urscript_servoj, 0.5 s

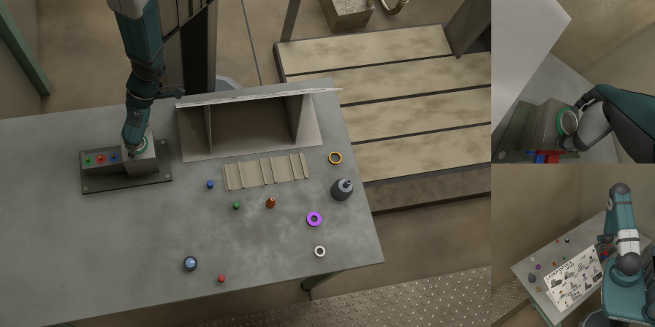R joints 76 56 125 -39 -12, 176 -431 145, -12 -5 -99, 41 -91 0, 35, tips 15 13 125, 15 81 125, 6 45 63. Torso joints 919. Base. Camera 647 -678 1296, -18 32 -93, 75 65 8
servoj([1.3244, 0.9844, 2.1799, -0.6804, -0.2171])
rq_move(161)
set_thumb([0.015, 0.013, 0.125])
set_index([0.015, 0.081, 0.125])
set_middle([0.006, 0.045, 0.063])
set_torso([0.919])
set_base([0.000, 0.000, 0.0000])

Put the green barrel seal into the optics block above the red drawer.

servoj([1.3247, 0.9849, 2.1804, -0.6826, -0.2172])
rq_move(138)
set_thumb([0.015, 0.006, 0.125])
set_index([0.015, 0.087, 0.125])
set_middle([0.006, 0.043, 0.070])
set_base([0.000, 0.000, -0.0002])
